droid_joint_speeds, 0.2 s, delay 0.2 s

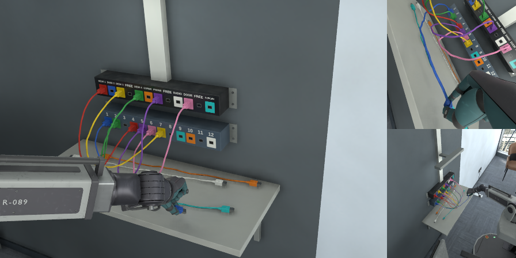R joints 35 71 22 54 -45 -100, 590 -237 55, 31 -16 -94, 85 48 20, 0, tips 16 37 122, 17 61 122, 7 33 70, -8 29 63, -17 31 57. Torso joints 688. Base. Camera -254 -810 820, 76 45 -46, 49 -87 -5

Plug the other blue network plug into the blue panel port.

[0.00, 0.07, -0.007, -0.20, -0.68, 0.43, 1.00, 0.000, 0.000, 0.000, 0.000, 0.000, 0.000, 0.000, 0.000, 0.000, 0.000, 0.000, 0.000, 0.000, 0.000, 0.000, 0.000, 0.000, 0.000, 0.00]
